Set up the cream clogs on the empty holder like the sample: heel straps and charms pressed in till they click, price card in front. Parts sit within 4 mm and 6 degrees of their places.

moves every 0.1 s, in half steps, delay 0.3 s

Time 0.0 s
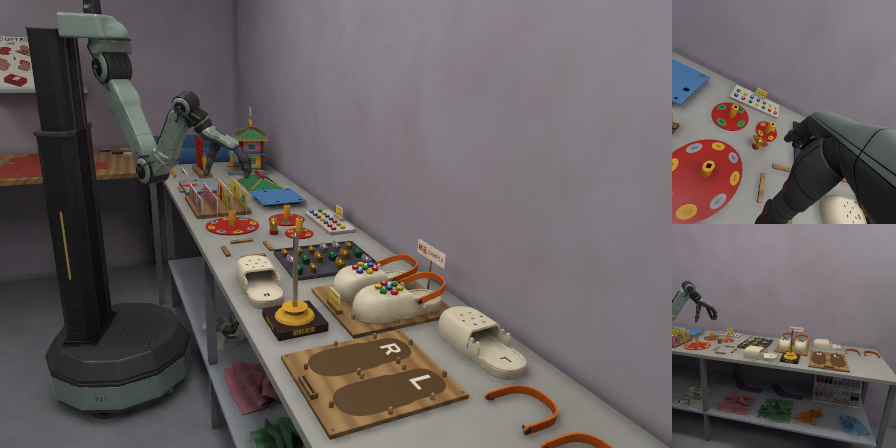C519 R408611686500600500600500509115t519487648i527625649m505626650r484626645e334618714

hold
R512500519500498500500
R531500545500496500500
R544500571500494500500
R550500584500494500500
R548500592500494500500
R546500593500494500500
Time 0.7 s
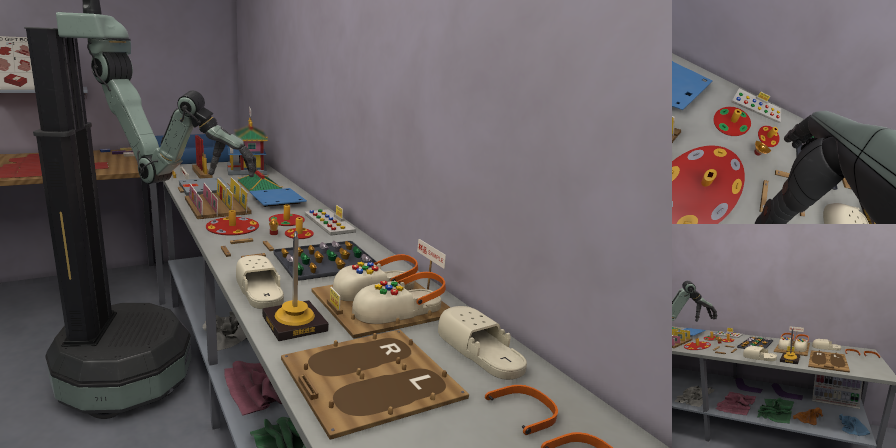C519 R414611695500600500599500512115t519487648i527625649m505626650r484626645e337618718

R541500595500492498500
R537500598500492498500
R532500599500494500500
R530498600500494500500
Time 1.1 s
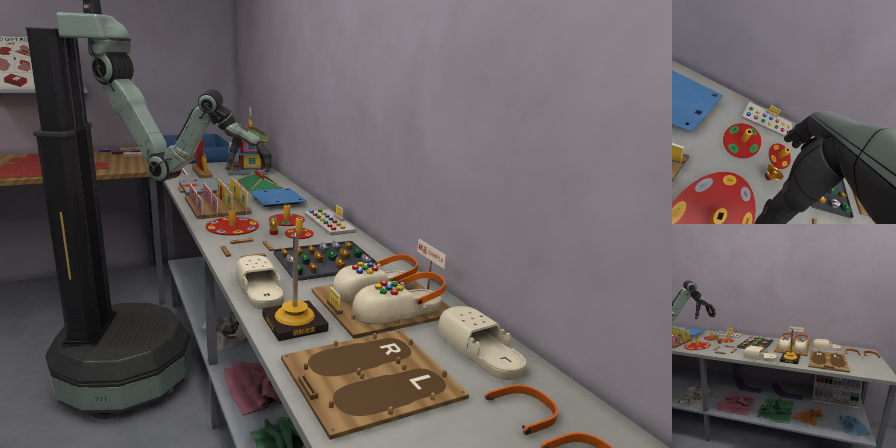C519 R424611716500600500599500517115t519487648i527625649m505626650r484626645e342618727

R526500601502492498500
R519500602502492498500
R514498599500494498500
R510498598500494498500
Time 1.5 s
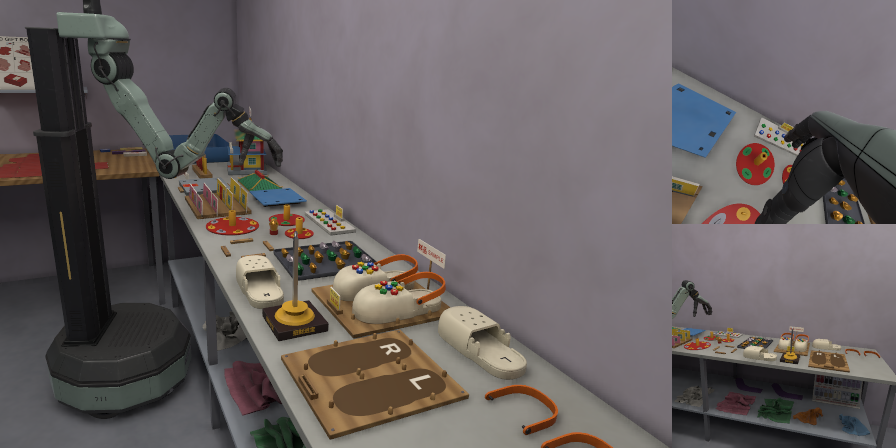C519 R431611738499600500598501522115t519487648i527625649m505626650r484626645e346618738

R508500588500494500500
R504500568502496500500
R502500541
R501500515500498498500
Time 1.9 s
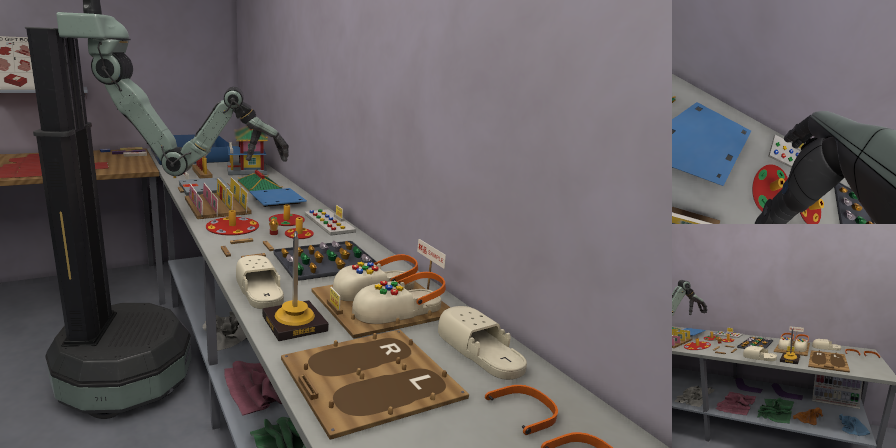C519 R433611760500600499596501527115t519487648i527625649m505626650r484626645e348617748

hold
hold
hold
B500500498
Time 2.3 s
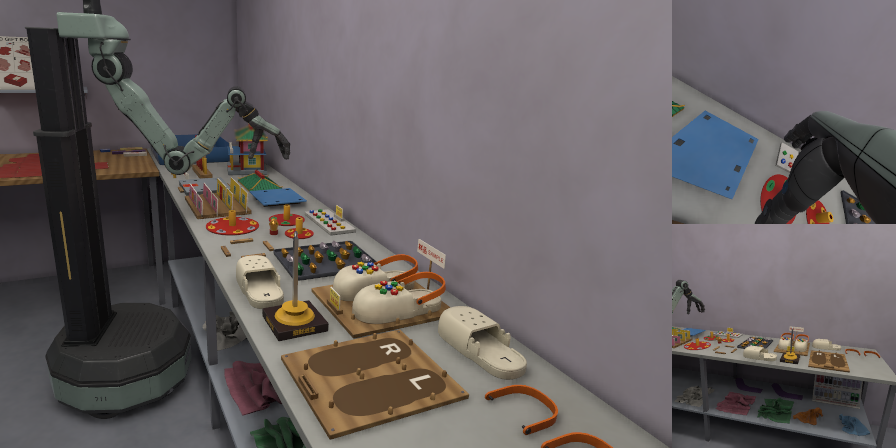C519 R433611765500600499596500528115t519487648i527625649m505626650r484626645e348617750

B500500494
B500500489
B500500483
B500500477
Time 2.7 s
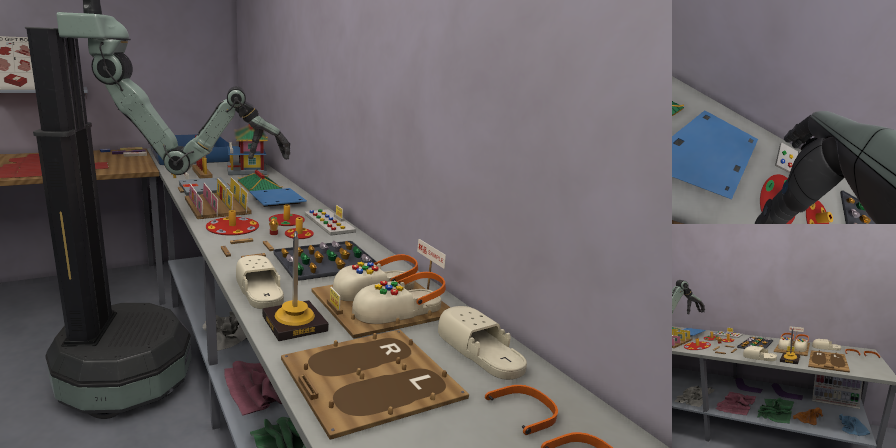C519 R434611764500600500596500527115t519487648i527625649m505626650r484626645e348617749

B500500472
B500500467
R498500498 B500500462
B500500458
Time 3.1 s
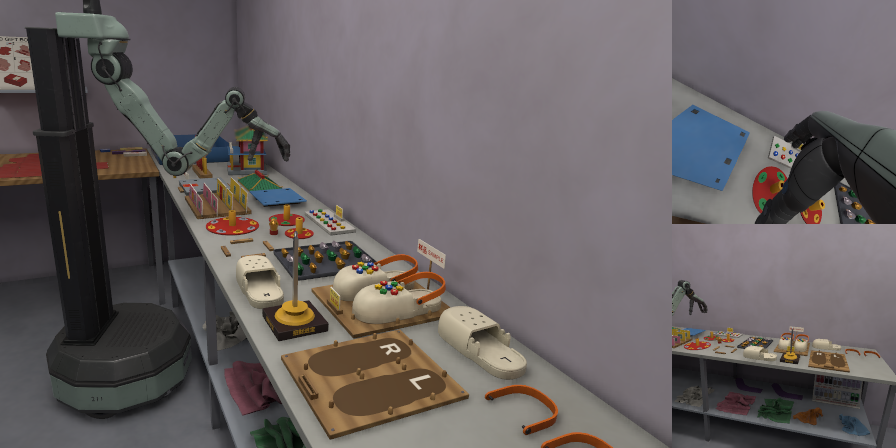C519 R434611753500600500598500521115t519487648i527625649m505626650r484626645e348617744

B500500454
B500500449
B500500445
B500500443
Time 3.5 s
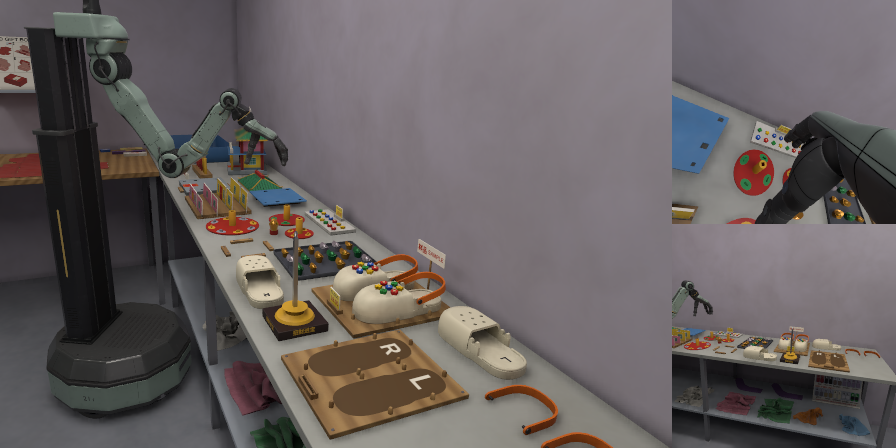C519 R434611732500600500600500508115t519487648i527625649m505626650r484626645e347617734

R500498498 B500500440
B500500438
R500500500 B500500436
B500500434
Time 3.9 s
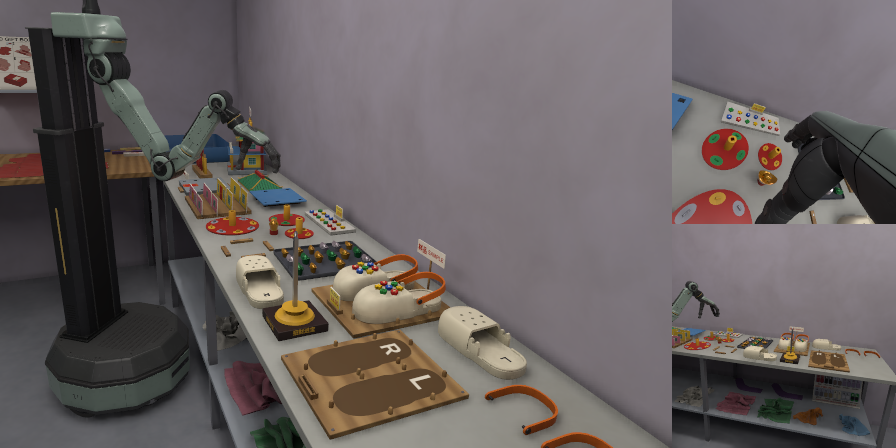C519 R429611703500600500599500490115t519487648i527625649m505626650r484626645e343617721

B500500432
B500500432
B500500432
B500500432
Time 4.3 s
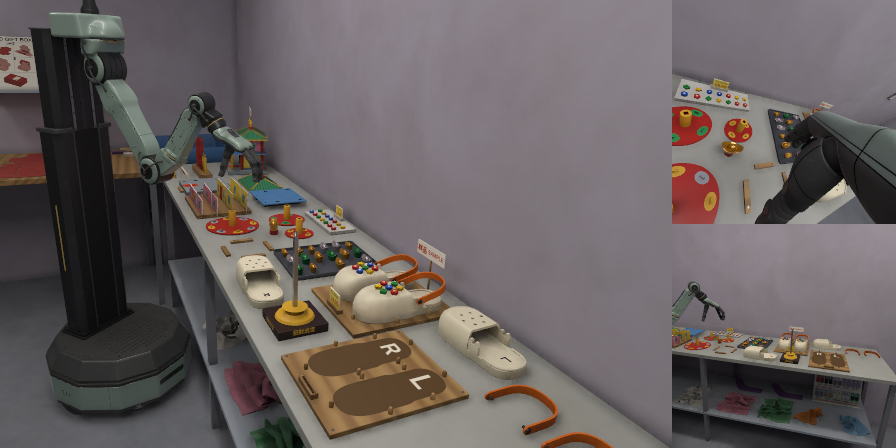C519 R416611672500600500595500470115t519487648i527625649m505626650r484626645e337617707

B500500433
B500500434
B500500436
B500500438
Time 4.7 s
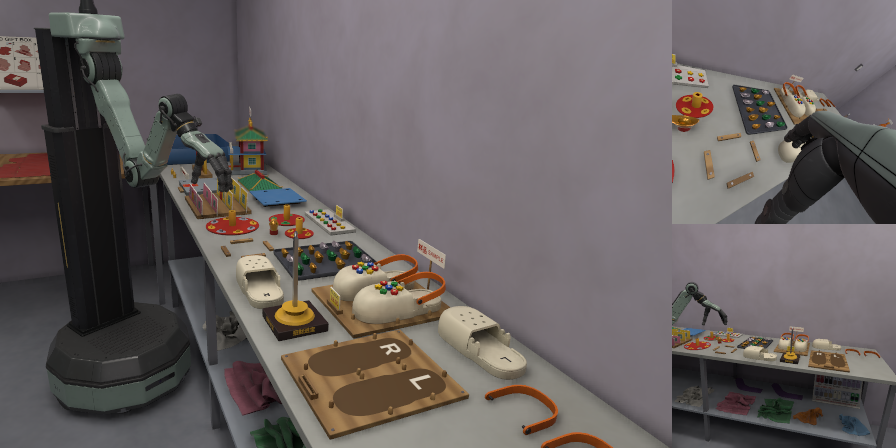C519 R397611643500600500587500450115t519487648i527625649m505626650r484626645e327617694

B500500440
B500500443
B500500447
B500500450
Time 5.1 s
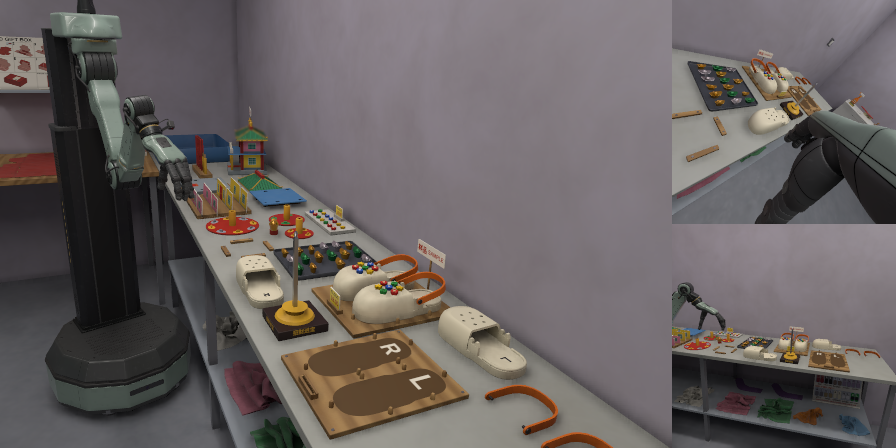C519 R375611620500600500575500434115t519487648i527625649m505626650r484626645e316617684

B500500454
B500500459
B500500464
B500500468
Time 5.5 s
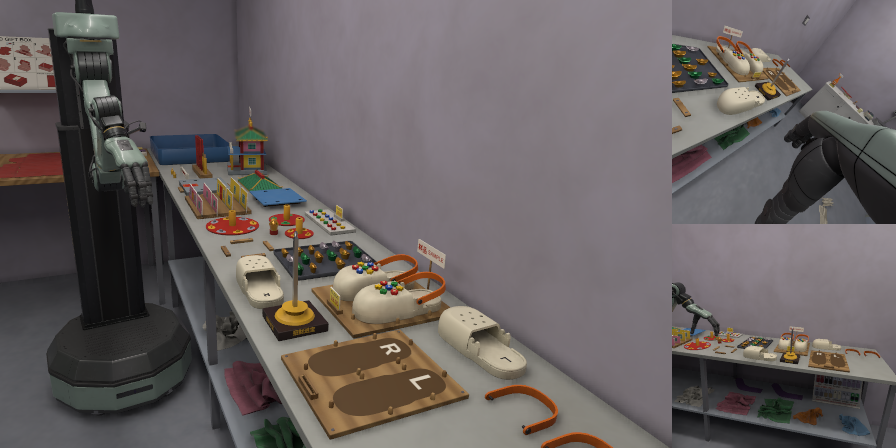C519 R354611605500600500564500423115t519487648i527625649m505626650r484626645e305617678

R502500500 B500500473
B500500479
B500500484
R502500502 B500500489
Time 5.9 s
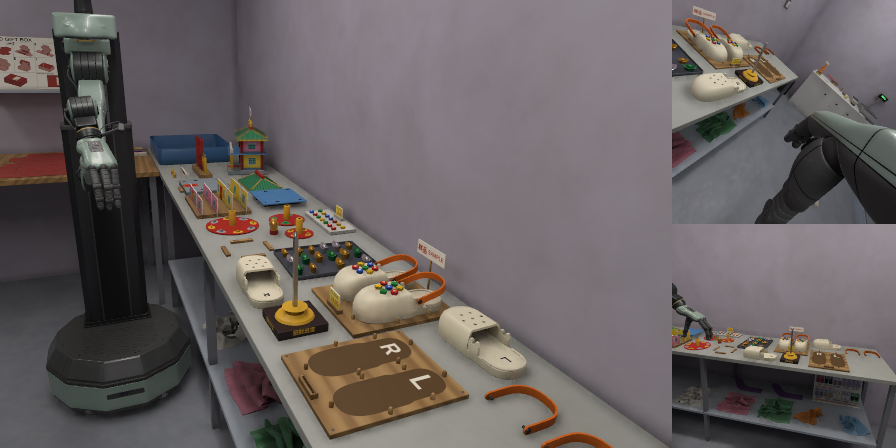C519 R339611598500600500556500417115t519487648i527625649m505626650r484626645e298617675

hold
B504500499
B512500500
B522500500
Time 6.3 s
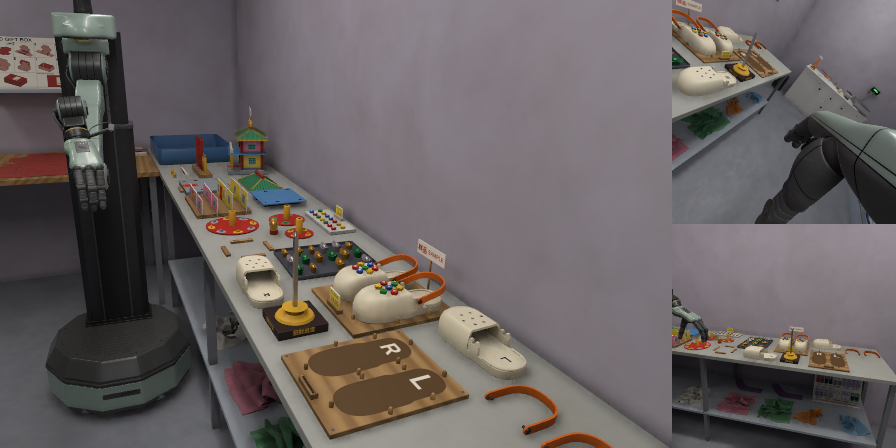C519 R334611596500600500553500415115t519487648i527625649m505626650r484626645e296617674

R503504495502500500500 B532500500
B541500500
B548500500
B552500499
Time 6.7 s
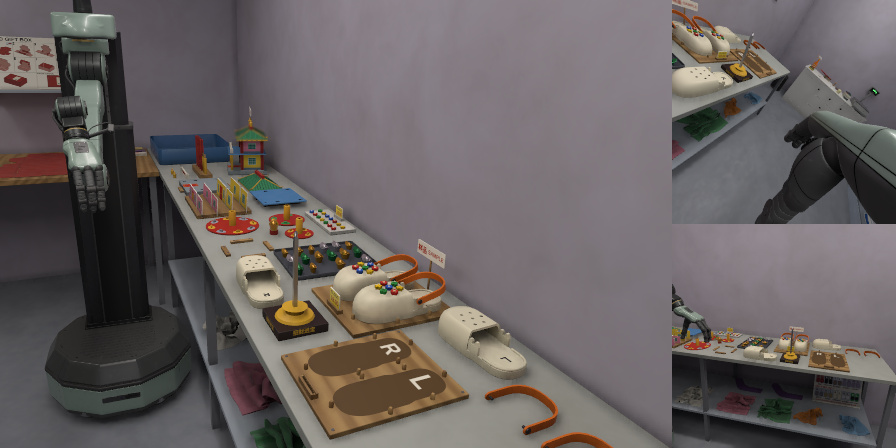C519 R337611588500600500553500415115t519487648i527625649m505626650r484626645e299617666

B555500499
B557500499
B556500499
B553500499
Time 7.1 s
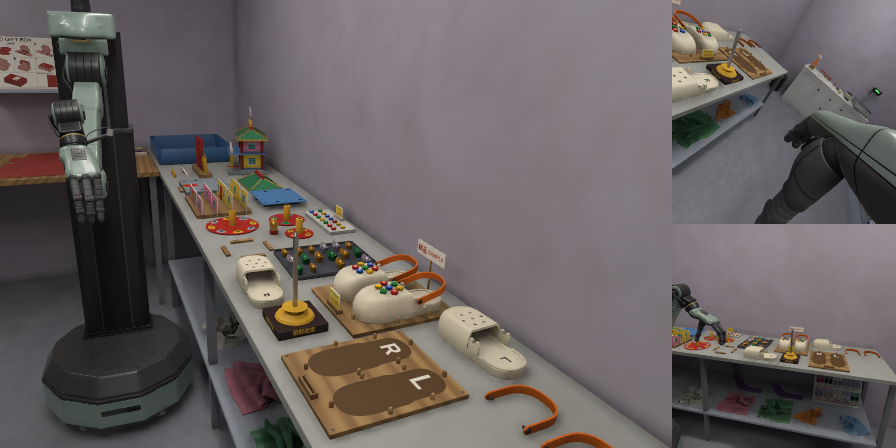C519 R345611566500600500553500415115t519487648i527625649m505626650r484626645e307617644

B548500499
B541500500
B533500500
B524500500
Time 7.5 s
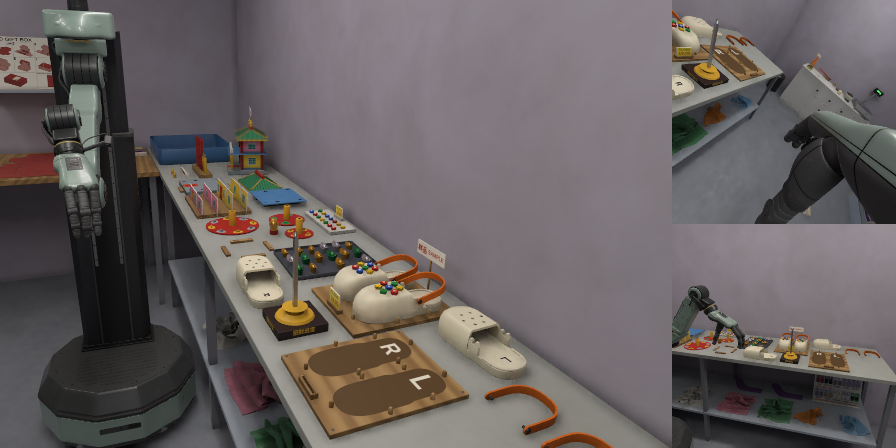C519 R353612543500600500553500415115t519487648i527625649m505626650r484626645e316617622

B514500500
hold
R497496504
B501500500
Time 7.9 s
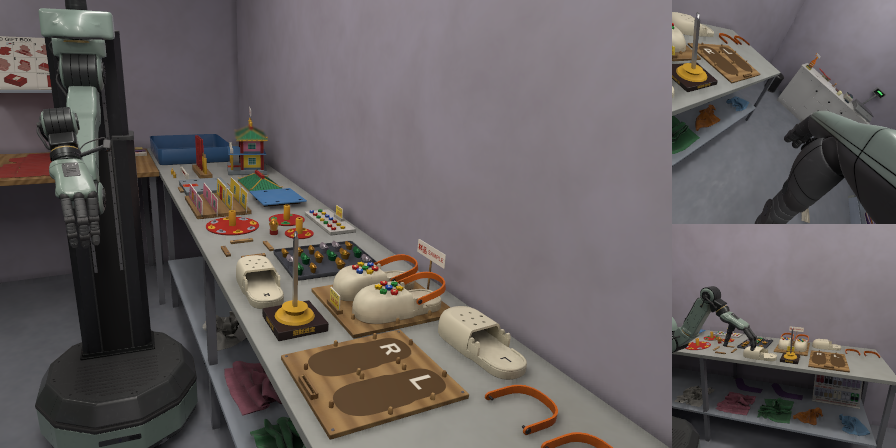C519 R357612532500600500553501415115t519487648i527625649m505626650r484626645e320617611

B503500500
B504500500
B504500500
B505500500
